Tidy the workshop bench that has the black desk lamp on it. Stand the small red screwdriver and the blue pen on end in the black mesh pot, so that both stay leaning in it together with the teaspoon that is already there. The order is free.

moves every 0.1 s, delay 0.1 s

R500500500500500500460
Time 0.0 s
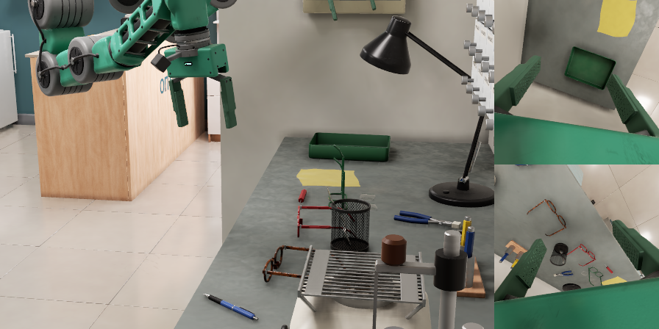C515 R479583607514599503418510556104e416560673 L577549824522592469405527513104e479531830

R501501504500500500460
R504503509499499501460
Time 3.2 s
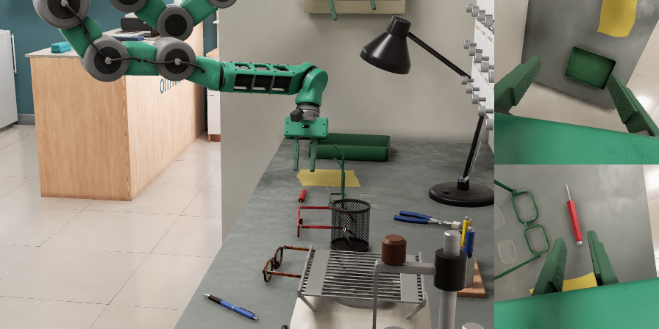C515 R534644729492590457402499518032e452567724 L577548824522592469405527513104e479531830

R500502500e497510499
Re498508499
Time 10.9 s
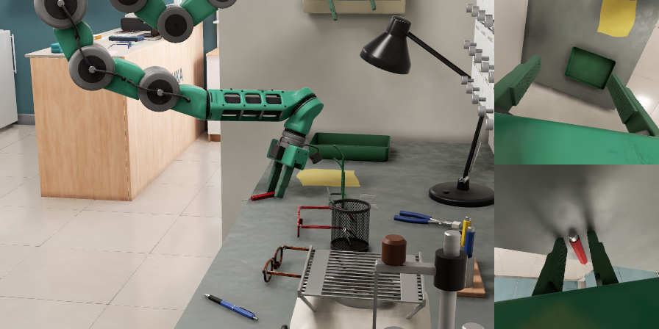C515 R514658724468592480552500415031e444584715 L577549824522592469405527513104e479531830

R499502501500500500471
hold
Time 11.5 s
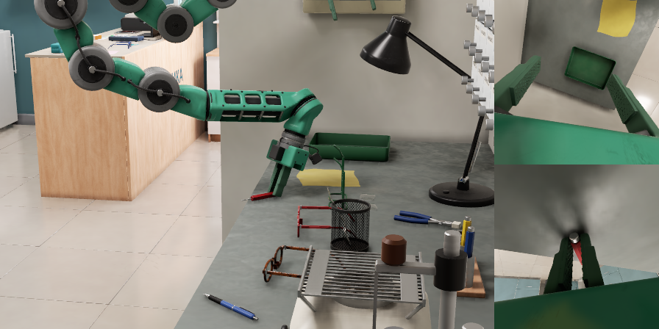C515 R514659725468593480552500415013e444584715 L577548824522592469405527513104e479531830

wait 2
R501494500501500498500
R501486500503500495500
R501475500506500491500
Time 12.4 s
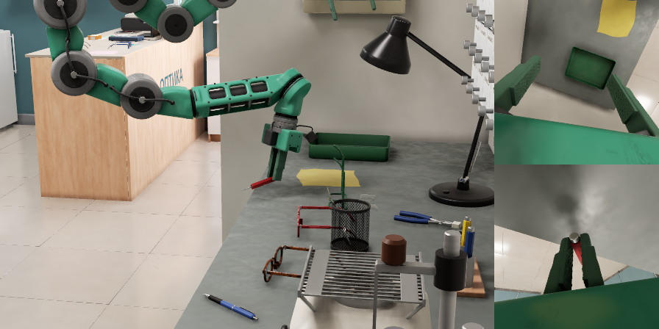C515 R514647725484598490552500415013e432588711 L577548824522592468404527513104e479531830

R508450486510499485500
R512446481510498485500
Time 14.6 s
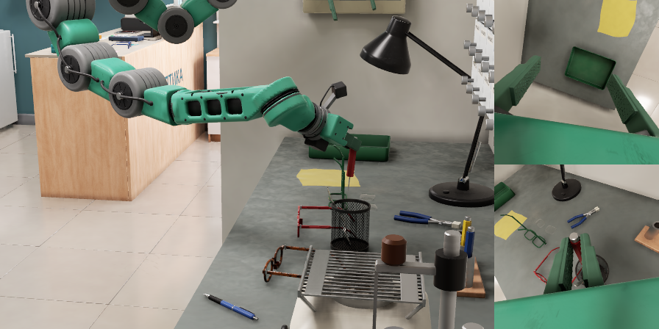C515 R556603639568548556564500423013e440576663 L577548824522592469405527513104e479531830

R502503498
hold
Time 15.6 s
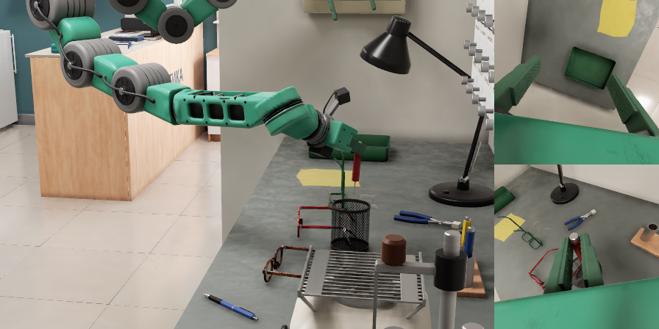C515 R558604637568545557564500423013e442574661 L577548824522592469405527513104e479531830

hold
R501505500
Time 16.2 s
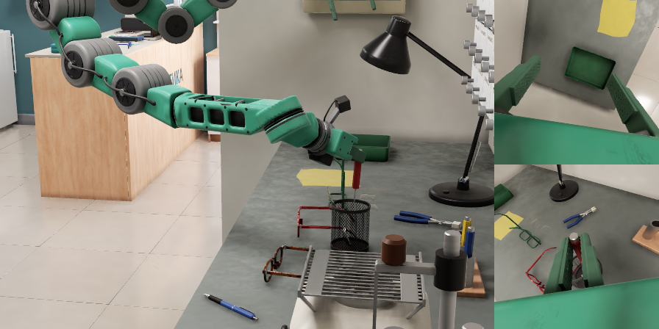C515 R558610637568546557564500423013e442574661 L577548824522592469405527513104e479531830

R502541501
R502540501
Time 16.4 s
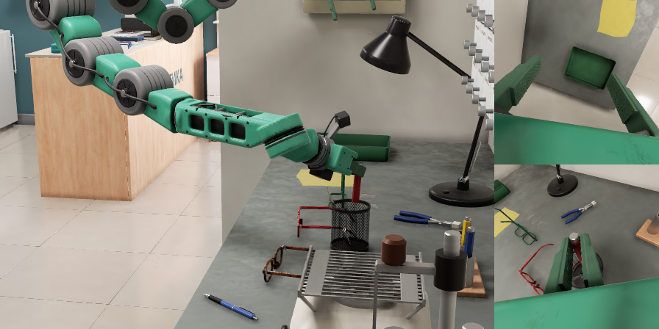C515 R558618638568545557564500423013e443575661 L577549824522592469405527513104e479531830

R502534501
R501526500
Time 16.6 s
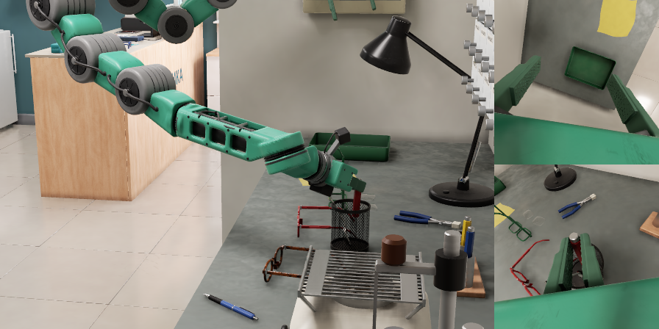C515 R559625638568545558564500423013e444574660 L577549824522592469405527513104e479531830

R501519500
R500513500
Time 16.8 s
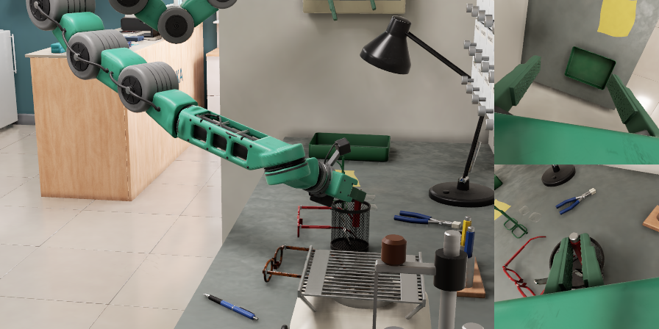C515 R559630638568545557564500423013e445573659 L577548824522592469405527513104e479531830

R500509500500500500510
R500505500500500500507
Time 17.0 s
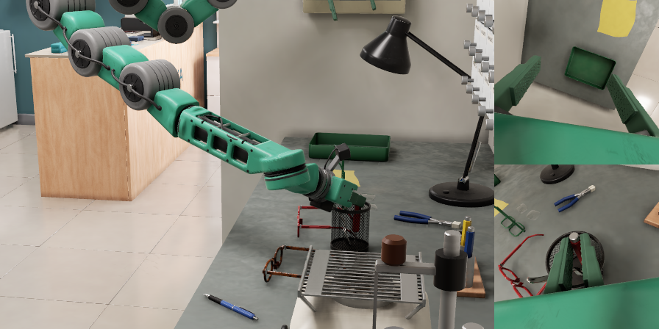C515 R559632638568545557564500423013e446572658 L577548824522592469405527513104e479531830

hold
R500501500
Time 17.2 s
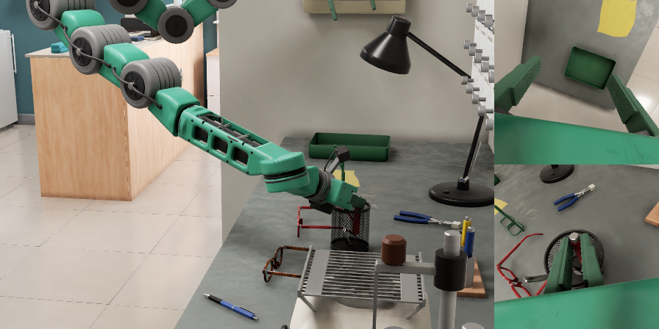C515 R559633638568545557564500423013e447571658 L577548824522592469405527513104e479531830

hold
hold
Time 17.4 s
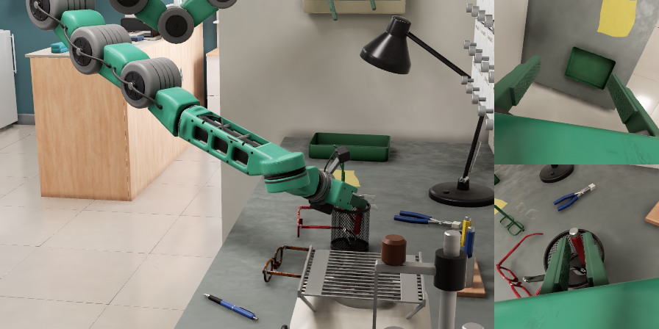C515 R559633638568545557564500423021e447571658 L577549824522592469405527513104e479531830

hold
hold
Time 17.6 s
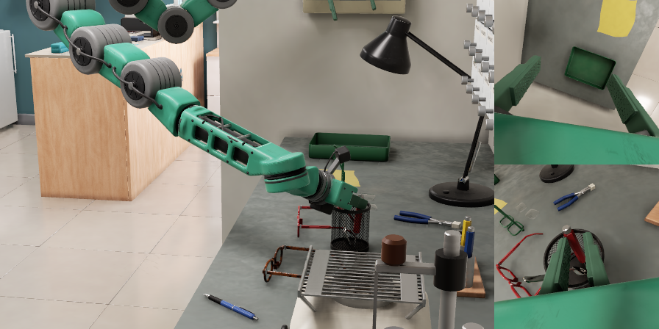C515 R559633638568545557564500423021e447570658 L577548824522592469405527513104e479531830

hold
hold
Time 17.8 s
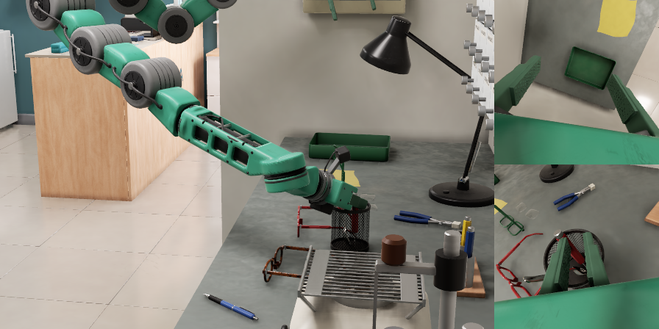C515 R559633638568545557564500423021e447570658 L577549824522592469405527513104e479531830

hold
R500500499
hold
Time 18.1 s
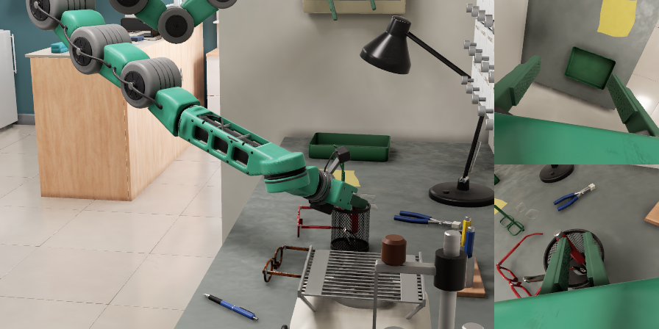C515 R559633638568545557564500423021e447570658 L577549824522592469405527513104e479531830

hold
hold
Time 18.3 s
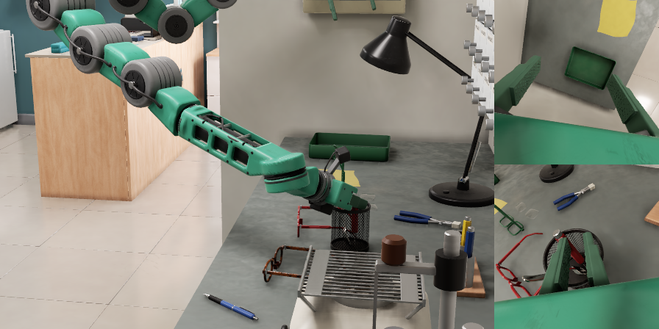C515 R559633638568545557564500423021e447570657 L577548824522592469405527513104e479531830

R497495497
R493490494
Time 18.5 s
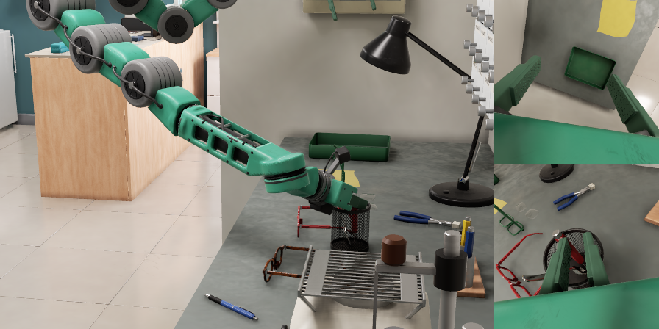C515 R559633638568545557564500423021e447570657 L577549824522592469405527513104e479531830

R486484488500501501500
R480481483500503502500
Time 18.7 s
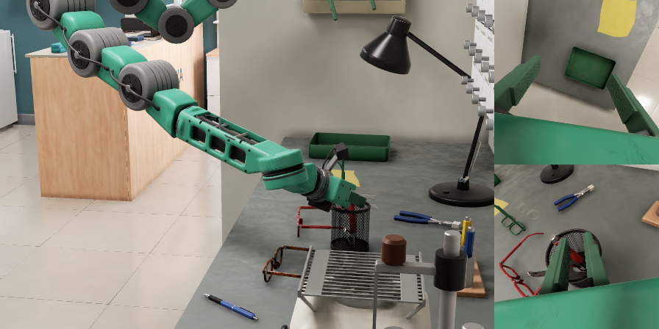C515 R557631636568545557564500423021e446572658 L577548824522592469405527513104e479531830

R475481476500509505500
R472487473500514508507
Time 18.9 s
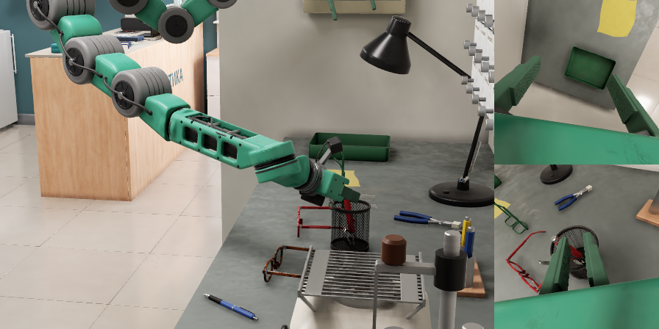C515 R553627632569547555562501421021e442576659 L577548824522592468405527513104e479531830

R471493472501518509500
R471497471501519510500
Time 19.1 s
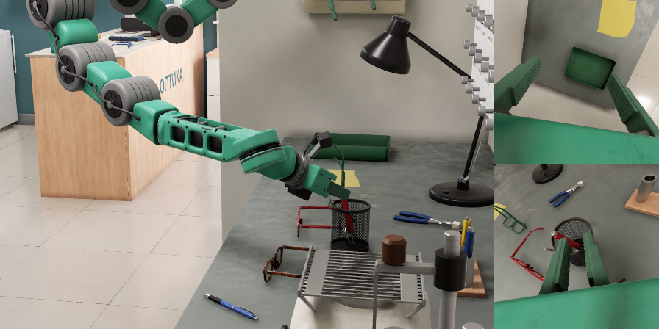C515 R547625627572551547553505415021e436581661 L577549824522592468405527513104e479531830

R470500470501519510500
R469502469501518510500
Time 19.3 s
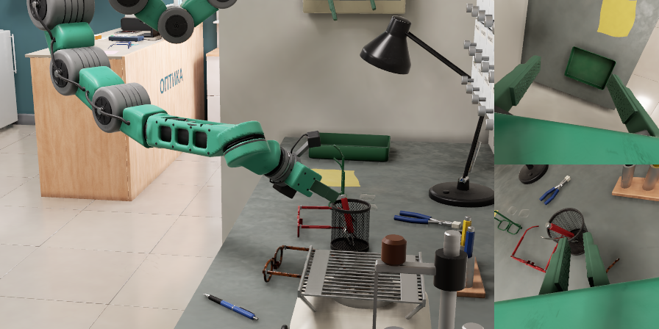C515 R542624621574556538541509409021e430585664 L577548824522592468405527513104e479531830

R469506469501518510500
R469507470501518511500
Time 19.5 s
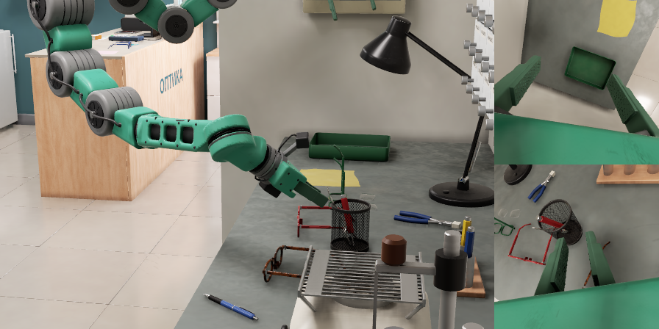C515 R535625615574560529528512405028e426588666 L577548824522592468405527513104e479531830

R469508470500518511500
R468508470500518511500
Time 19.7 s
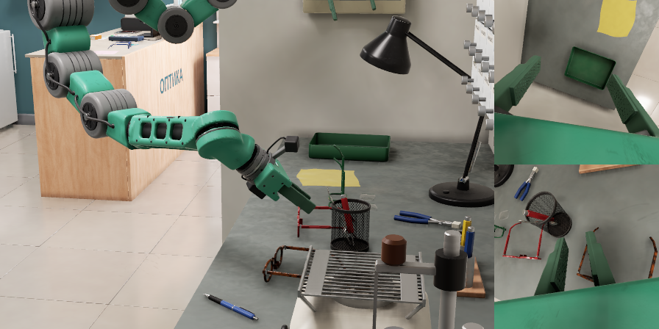C515 R529626609572566521515514402028e422589668 L577549824522592468405527513104e479531830

R467509470500519510500
R468508470501519510500
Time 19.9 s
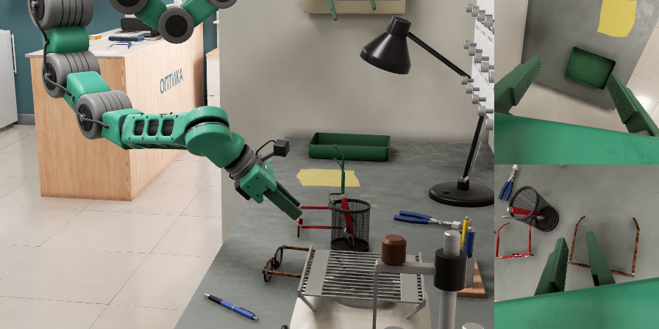C515 R523628603570571512502514401028e420590669 L577548824522592468405527513104e479531830

R467509470501518511500
R467509470500518511500
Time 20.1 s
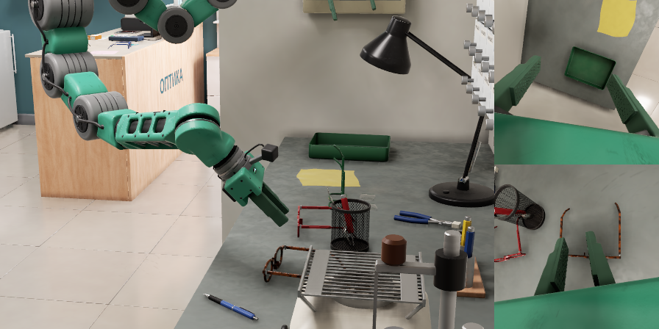C515 R516629598566575504488515402028e417591670 L577549824522592469405527513104e479531830

R466510471500518511500
R466512472500519511500
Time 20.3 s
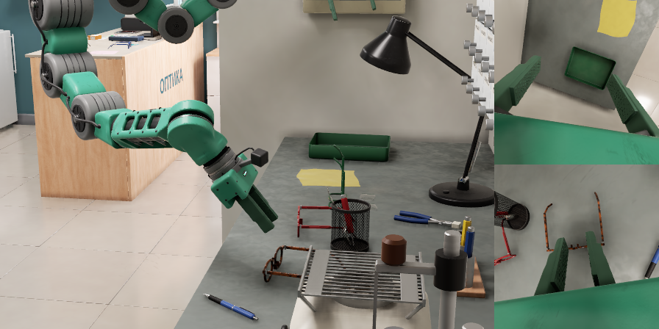C515 R510631592560580496475514404028e416591670 L577548824522592468405527513104e479531830

R466512472500519511500
R467512471500519510500
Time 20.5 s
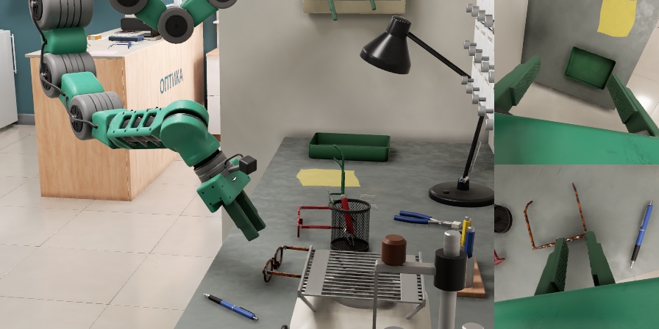C515 R503633586553584489462512408028e415591670 L577549824522592469405527513104e479531830

R466516473501518511500
R468518474501518511500
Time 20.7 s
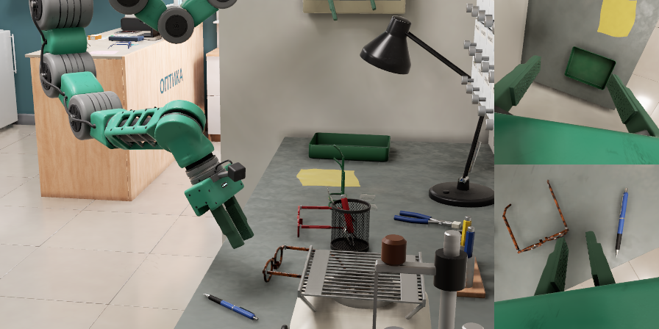C515 R496636581546587483450509414028e415591669 L577548824522592468405527513104e479531830

R470518476500517510500
R473518479500516509500
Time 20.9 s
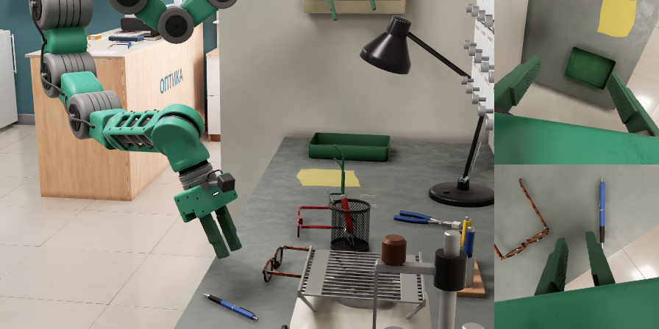C515 R490640576537591479440506421028e415590668 L577549824522592468405527513104e479531830

R479515485500512507500
R487510490500508505500
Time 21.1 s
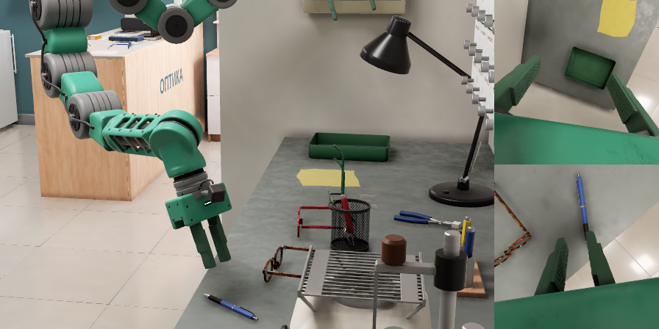C515 R485643572529593476431502427028e415590667 L577549824522592469405527513104e479531830

R494505495
hold
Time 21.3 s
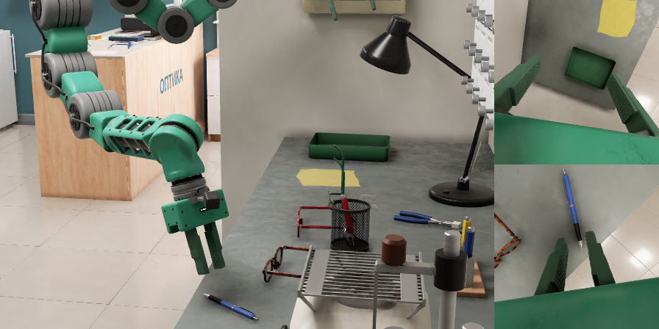C515 R483645570525593475428501430028e415589666 L577549824522592469405527513104e479531830

hold
hold
R502505500500501500500
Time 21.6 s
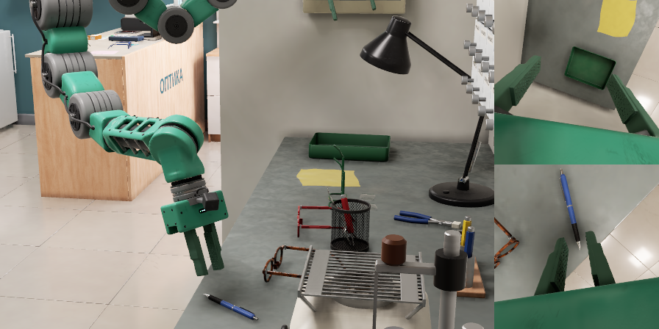C515 R482645570525593474428500431028e415589666 L577549824522592469405527513104e479531830

R503511500
R504521499
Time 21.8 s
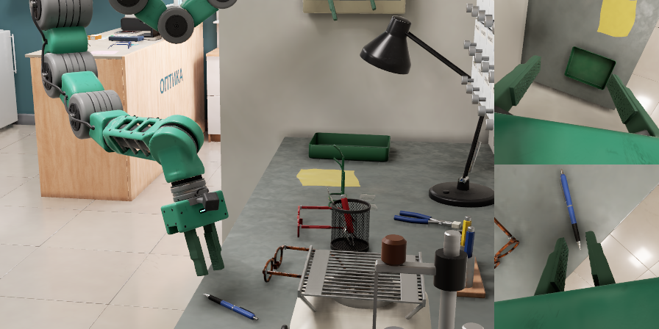C515 R483645570525593474428500431028e416589666 L577549824522592469405527513104e479531830

R504526498
R503524497
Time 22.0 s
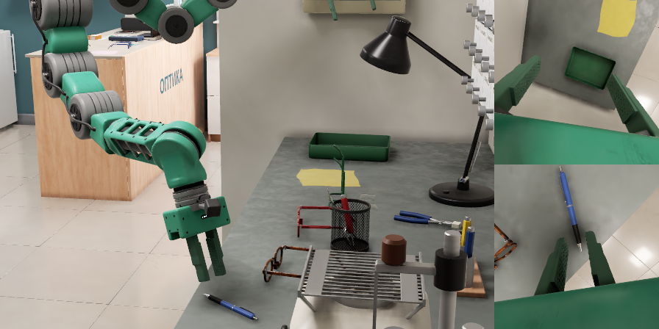C515 R483649570525593474427500431028e416590665 L577548824522592469405527513104e479531830

R502518498
R502513498
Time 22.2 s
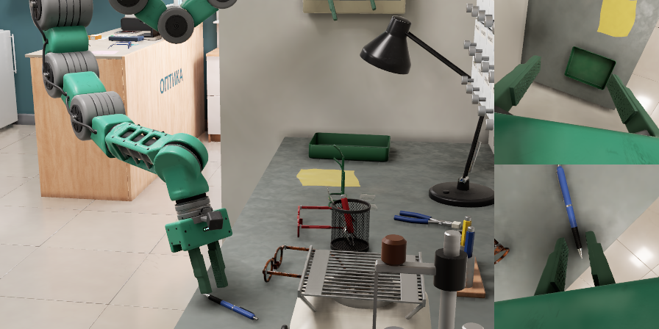C515 R484654569525594474427500431028e417590664 L577549824522592469405527513104e479531830

R502510499500501500486
R501507499
